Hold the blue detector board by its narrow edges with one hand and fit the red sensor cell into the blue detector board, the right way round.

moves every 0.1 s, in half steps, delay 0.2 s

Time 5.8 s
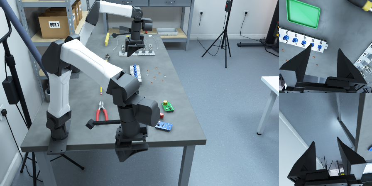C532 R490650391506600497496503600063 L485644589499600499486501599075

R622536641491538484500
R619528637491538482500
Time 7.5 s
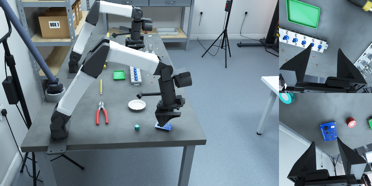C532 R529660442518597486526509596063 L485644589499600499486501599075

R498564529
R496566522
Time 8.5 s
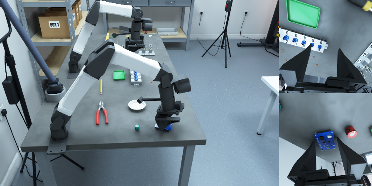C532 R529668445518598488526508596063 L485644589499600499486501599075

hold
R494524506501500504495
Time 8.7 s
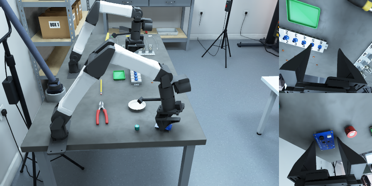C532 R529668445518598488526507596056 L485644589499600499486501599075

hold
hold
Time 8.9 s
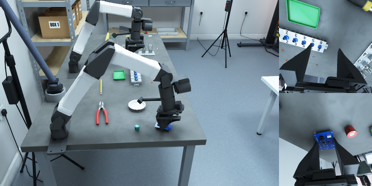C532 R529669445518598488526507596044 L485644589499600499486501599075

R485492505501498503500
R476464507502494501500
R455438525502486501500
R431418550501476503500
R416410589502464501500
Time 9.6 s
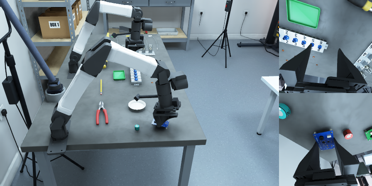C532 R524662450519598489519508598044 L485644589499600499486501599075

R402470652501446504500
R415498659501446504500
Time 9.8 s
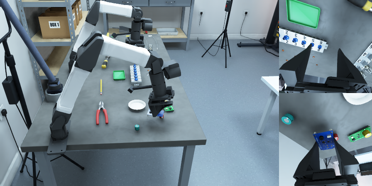C532 R520657458521597491511507599044 L485644589499600499486501599075

R430516664501448503500
R438526663502450501500
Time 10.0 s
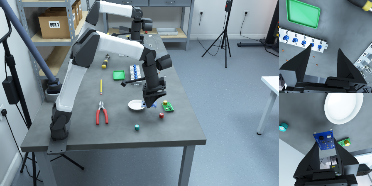C532 R513655470522597494496507600044 L485644589499600499486501599075

R446538659502454501500
R457548646502460501500
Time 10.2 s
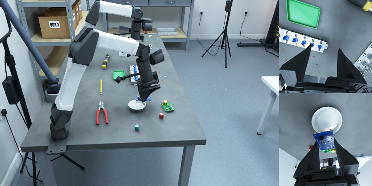C532 R507655482522598497483507598044 L485644589499600499486501599075

R466550628502468501500
R474552599502476501500
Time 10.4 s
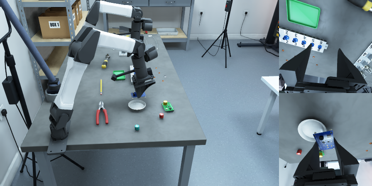C532 R501659496521598500468507595044 L485644589499600499486501599075

R484552575503482499500
R493548550
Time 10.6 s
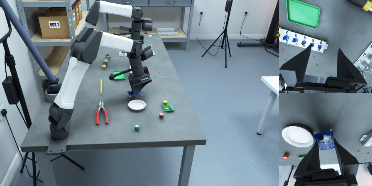C532 R499662503521598501462507592044 L485644589499600499486501599075

R501538534503494499500
R507526524
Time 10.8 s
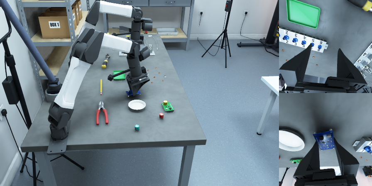C532 R497666508520598502458507590044 L485644589499600499486501599075

R507518515
hold
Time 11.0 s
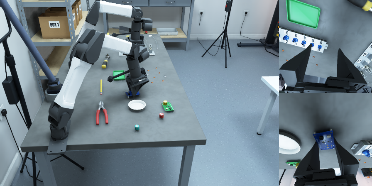C532 R497667509521598503457507590044 L485644589499600499486501599075

hold
R506502508503498497500
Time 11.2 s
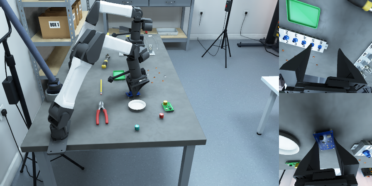C532 R497667510521598503457507590044 L485644589499600499486501599075

R506492506503498492519 L500498500
R507490505
hold
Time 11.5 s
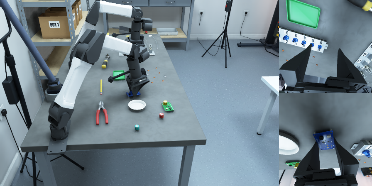C532 R497668510521598503457506590044 L485644589499600499486501599075

hold
R503488503 L501498498501502498486
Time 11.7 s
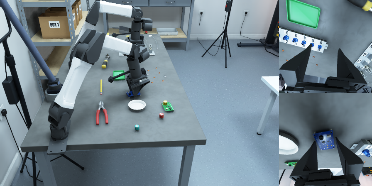C532 R497667510522597504457506590063 L485644589499600499486501599075

R504472499501502496500 L498496489503508497500
R506448496503506497500 L497494473508520496500
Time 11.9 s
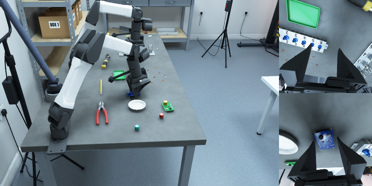C532 R498667510523597504457506590063 L485644589499600499486501599075

R510414482504514499500 L494496451515540499500
R520384467506526502500 L494498428523562500500
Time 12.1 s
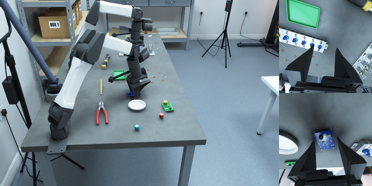C532 R498667510523597504457507590063 L485644589499600499487501599061

R542384436504546508500 L498506408530584504500
R564404397502566513477 L499518400535598508500
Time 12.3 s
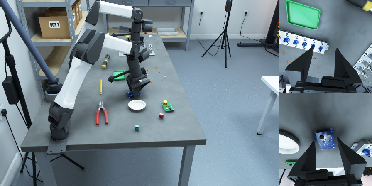C532 R498665509521598502459507591063 L484645585498600502495498600061

R578440362498584518500 L502522405539608510500
R582474340494592523500 L503526414543612511500
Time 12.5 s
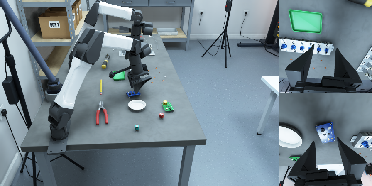C532 R502657507522598503467505594063 L484645576497600508515492599061

R578504339493592525500 L504530427547614512500
R570526351496586524500 L511532432548614513500
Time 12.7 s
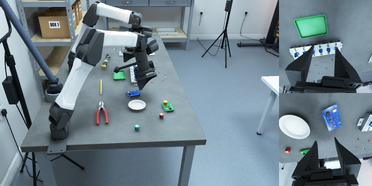C532 R510651497521598500486503599040 L484645567500599516539485591061

R557538367498576523500 L516528429547616510500
R547538385499564521500 L523522423548616508500
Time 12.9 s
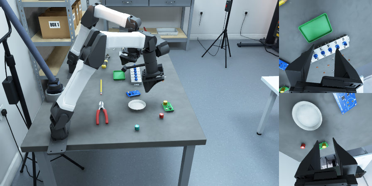C532 R516649488518598496503503600040 L483647561502597522557480580061

R540530410501550515500 L523520417548616508500
R532524433500536511500 L525518411548618508500
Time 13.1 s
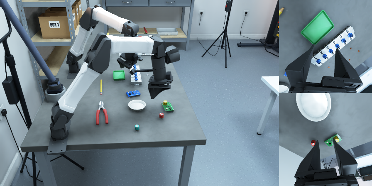C532 R523653473510599492527505596040 L483649553509594532580474554061

R518520455501524509500 L524518409548618508500
R506518472501516509500 L524514407546618508500
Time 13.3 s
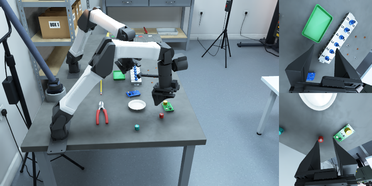C532 R526654467507599491537506593040 L484650548515592536589472535061

R501514485 L528504404545618505500
L531492401542618502500
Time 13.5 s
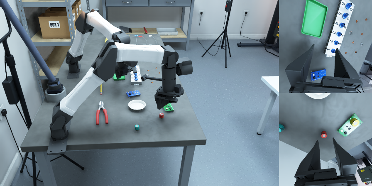C532 R528655463506599490543507590040 L484650541524589539595471507061

L533492399540616499500
R499510502 L533492399539612499500
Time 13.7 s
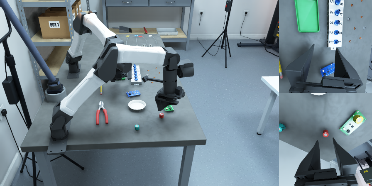C532 R528655461504599490545507589040 L484651534533586540594474479061

L532488403532604499500
L532484409529592497500
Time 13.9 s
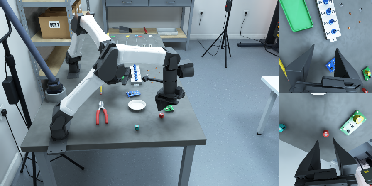C532 R528655460504599490546507589040 L485652527541583538585479452061

L530482420522580497500
L526484433518566496500
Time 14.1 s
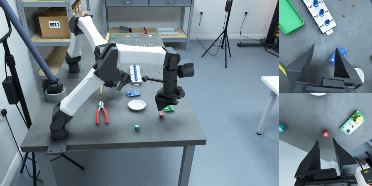C532 R528655461504599490546507589040 L486655519550580533568488427061

L522486449515552495500
L518486462511538493500
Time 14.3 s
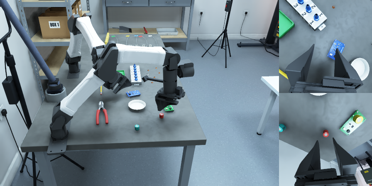C532 R528655461504599490546507589040 L487655515554579529557491418061

L514484473506526494500
L509480480
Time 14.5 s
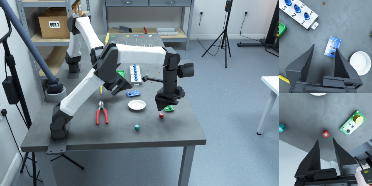C532 R528655461504599490546507589040 L488655512557579525546495411061

hold
hold
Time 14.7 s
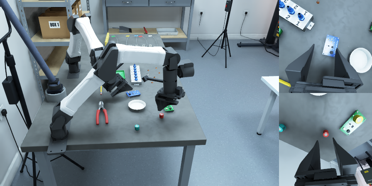C532 R528655461504599490546507589040 L489656510558578523540497408061

R503508497501502498500 L499500478498508499500
R506508494500502494500 L495520466497508503500
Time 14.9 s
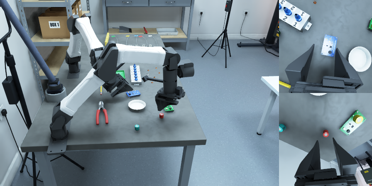C532 R528655461504599490546507589040 L490656509559578522537498407061

R509522493498502493500 L489544466496510505500
R509534493498502493500 L485564469498510506500
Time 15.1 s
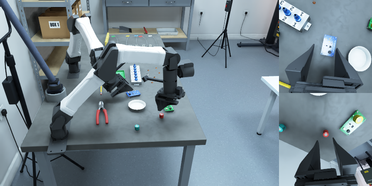C532 R528655461505599490546507589040 L490656509559578521536498407061

R515532495 L487574476500510506500
R520524498 L488574485
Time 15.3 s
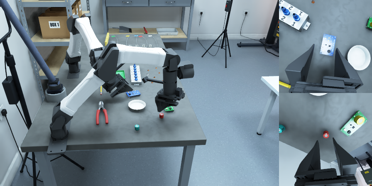C532 R528658460503599490546508589040 L489657507560578520535497406061

R522514499 L490562492
R520508498 L494546492
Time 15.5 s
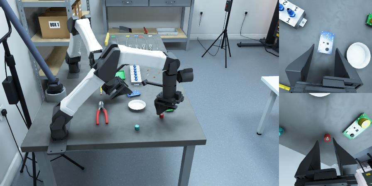C532 R527662460503599489546508589040 L489661505559578518534497406061

hold
L494526492
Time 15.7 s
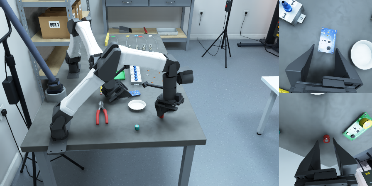C532 R528663460504599489546508589040 L488664505559579519533498406061

R508494496 L493524495501504504500
R506494496499502496473 L492526497502504505479
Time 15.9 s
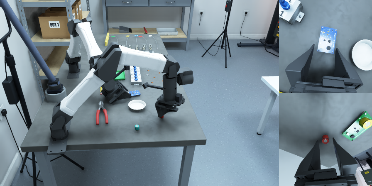C532 R529664460506599490546507589040 L489665505559579518533497406061

hold
hold
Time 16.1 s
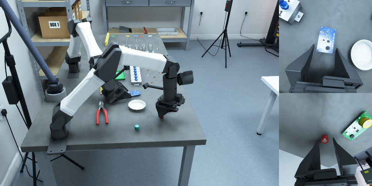C532 R529664460506599490546506589040 L489665505560578517533496406061

hold
hold
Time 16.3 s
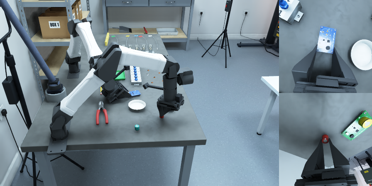C532 R529664461506599490546506589019 L489665505560578517533496406044

L492524499502504505494
R504492495499502496490
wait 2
